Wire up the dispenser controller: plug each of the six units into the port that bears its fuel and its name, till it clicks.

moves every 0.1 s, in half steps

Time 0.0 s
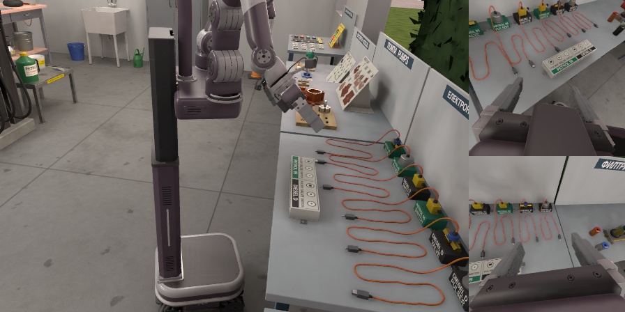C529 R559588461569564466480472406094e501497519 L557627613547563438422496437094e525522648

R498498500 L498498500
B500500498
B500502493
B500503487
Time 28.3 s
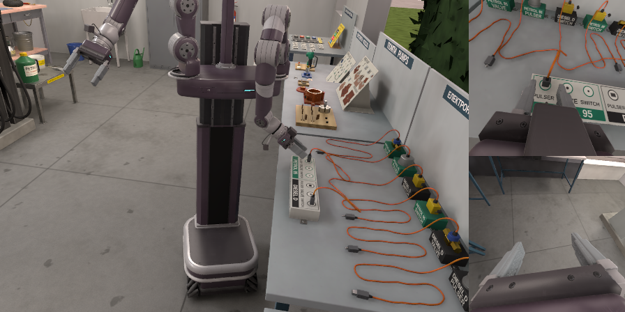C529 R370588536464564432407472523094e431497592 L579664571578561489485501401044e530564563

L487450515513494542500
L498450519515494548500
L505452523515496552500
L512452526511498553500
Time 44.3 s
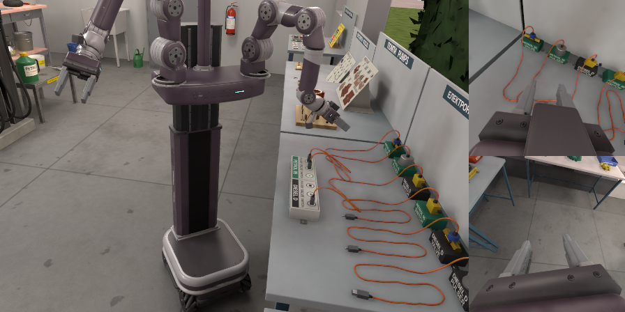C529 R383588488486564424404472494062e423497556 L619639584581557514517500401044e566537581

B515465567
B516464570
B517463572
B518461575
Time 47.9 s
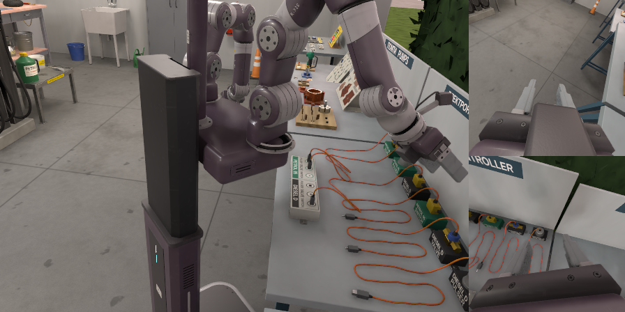C529 R617588409577564495517472405062e542497440 L494639632477557579596500528044e503537580

hold
hold
hold
R500500500
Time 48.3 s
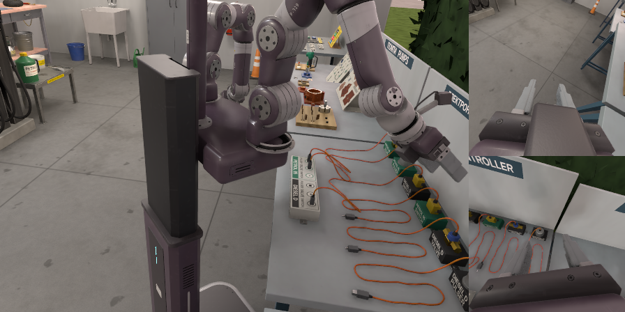C529 R617588409577564495517472405062e542497440 L494639632477557579596500528044e503537580

R503504507498494502500
R508514518495482505500
R518530532492468509500
R524546548489452514500
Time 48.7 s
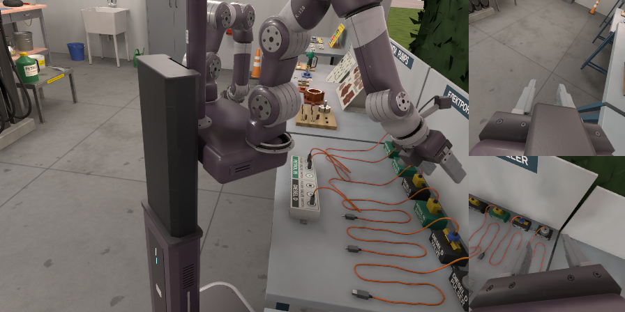C529 R620593414573568506536469412062e546498438 L494639632477557579596500528044e503537580

R523560564486436517500
R516576577484424519500
R506592585481412521500
R491606588481400521500
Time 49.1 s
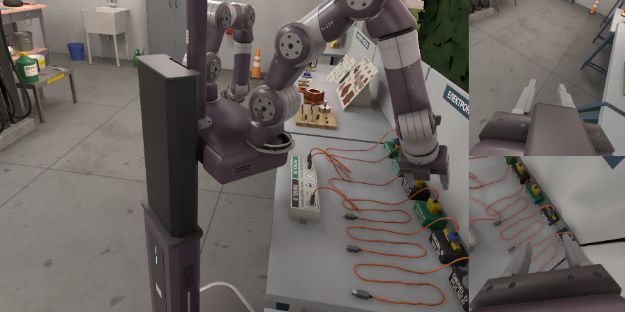C529 R624612432548580535584469455062e561505432 L494639632477557579596500528044e503537580

R472614582481394521500
R456618572484390519500
R445620558486388519500
R434618541486388519500
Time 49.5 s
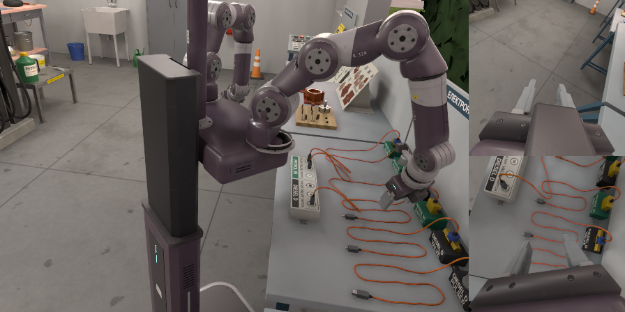C529 R614639446498589545591483538062e583523431 L494639632477557579596500528044e503537580

R432612522488394518500
R438602505490400516500
R446588493491410514500
R456576486491422512500
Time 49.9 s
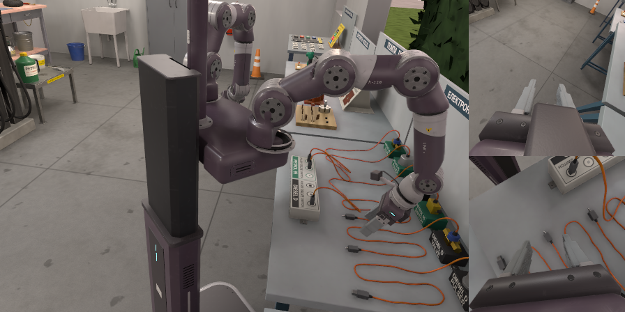C529 R602661447460589523542496591062e598543438 L494639632477557579596500528044e503537580

R466562485494434511500
R477544485496450507500
R484528488497468505500
R491514494498484502500
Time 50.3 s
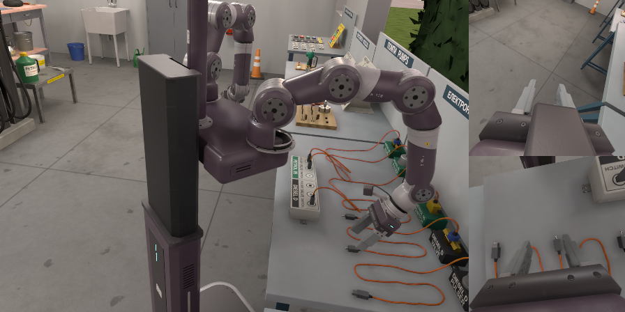C529 R597670445450586506511499599062e602555444 L494639632477557579596500528044e503537580

hold
hold
hold
hold
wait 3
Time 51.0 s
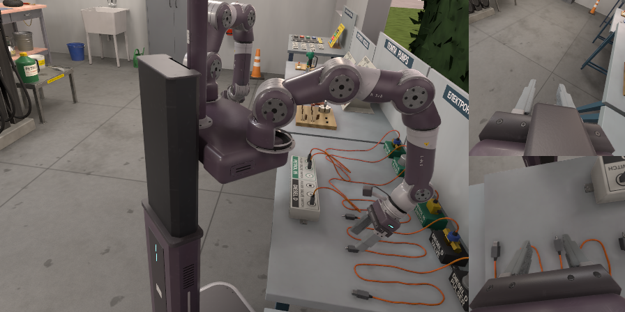C529 R597670444450587505509500600062e602555445 L494639632477557579596500528044e503537580

R507510514499500496465
R515524528498500491500
R513542525498498491500
R511554517500498492500
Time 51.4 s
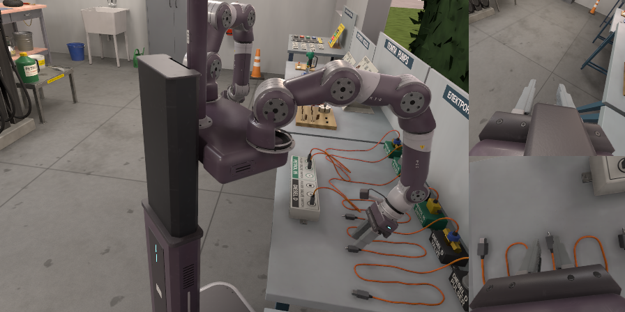C529 R600677449455589503508501600027e603559449 L494639632477557579596500528044e503537580

R505548507
R500534502
R498516500
hold
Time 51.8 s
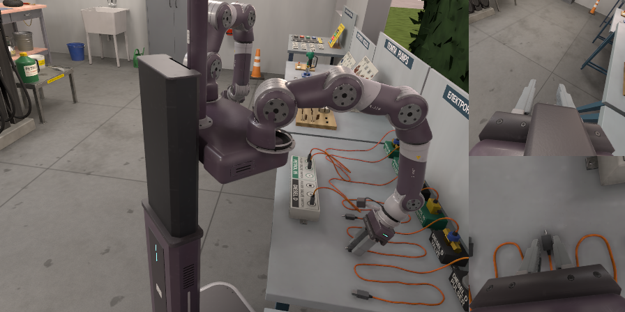C529 R601684450456590503508500600027e604567450 L494639632477557579596500528044e503537580

hold
hold
hold
R498498500500500500473
hold
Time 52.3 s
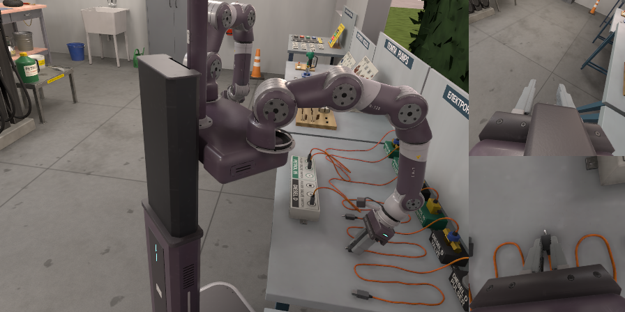C529 R601684450456590503508500600017e604567449 L494639632477557579596500528044e503537580

hold
hold
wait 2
R500478502
R499454506499500496500
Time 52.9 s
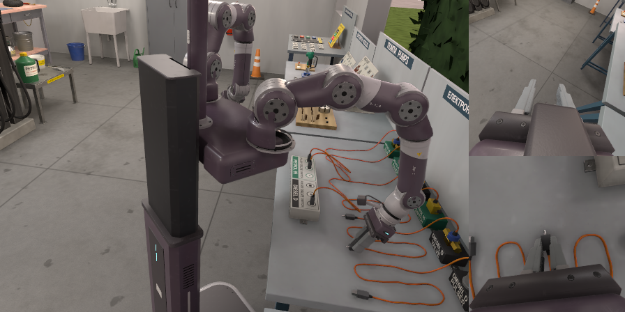C529 R601681450457590503508500600017e604565450 L494639632477557579596500528044e503537580

R497436516500504490500
R496426528499506484500
R496418546499508475500
R494416564498508469500
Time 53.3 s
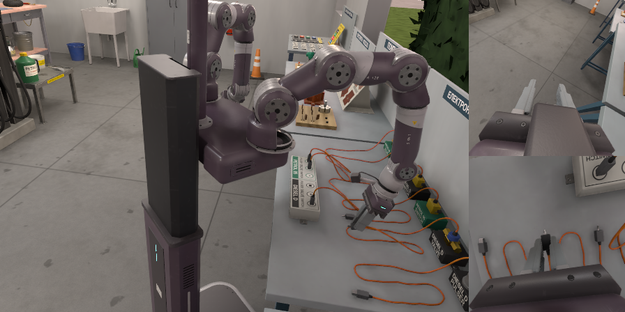C529 R601664458472596504513500599017e599545454 L494639632477557579596500528044e503537580

R491418580500510463500
R487426589501512457500
R482434594501510455500
R477442597499510455500
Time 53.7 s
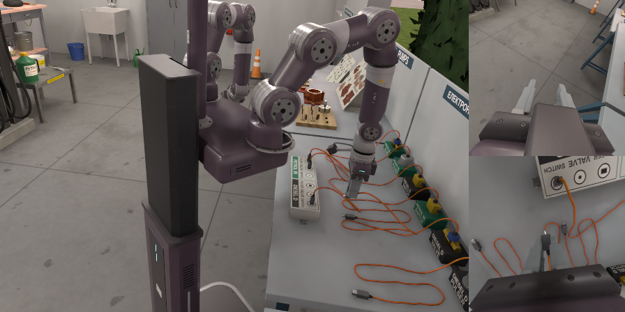C529 R598649478505600503520496598017e583525469 L494639632477557579596500528044e503537580

R470454600500512453500
R466464599500512451500
R467478587492512449500
R468492571484512452500
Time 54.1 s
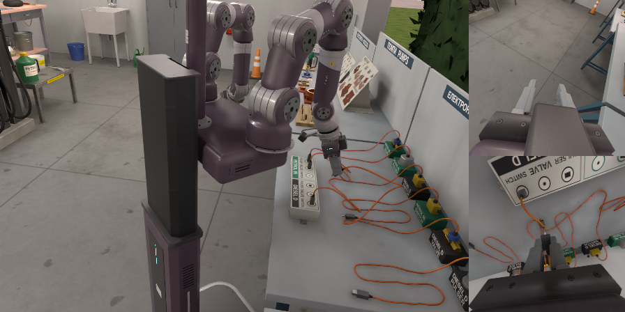C529 R591643498542590495527492596017e561521489 L494639632477557579596500528044e503537580

R470502553478514452500
R469510538475516454500
R467520528475516456500
R467528520475518456500
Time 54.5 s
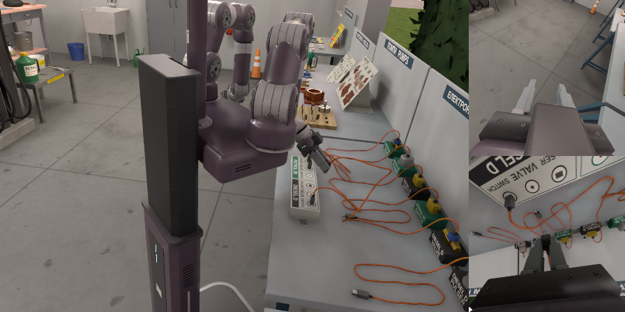C529 R585646507569567472537500593017e545535515 L494639632477558578596500528044e503537580

R470542514479518457500
R474554509484514460500
R481560502489506473500
R488558497495502487500
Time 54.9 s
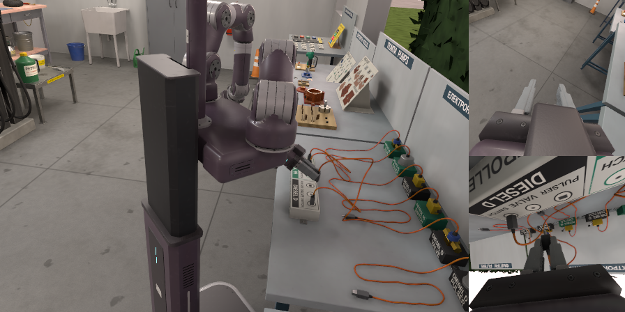C529 R580656509580545459545500589017e532562528 L494639632477558578596500528044e503537580

R495546497
R497530497502498500500
R499516496502498500500
hold
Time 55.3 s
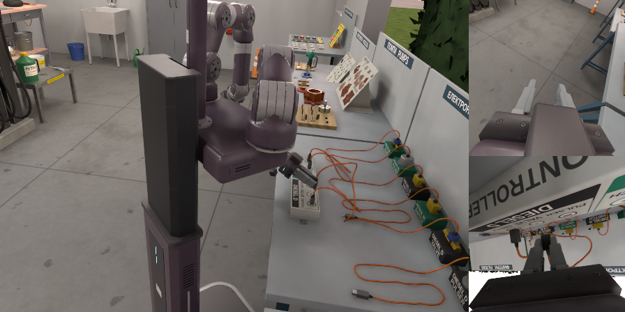C529 R579664509581543460545500589017e531570528 L494639632477558579596500528044e503537580

hold
hold
hold
hold
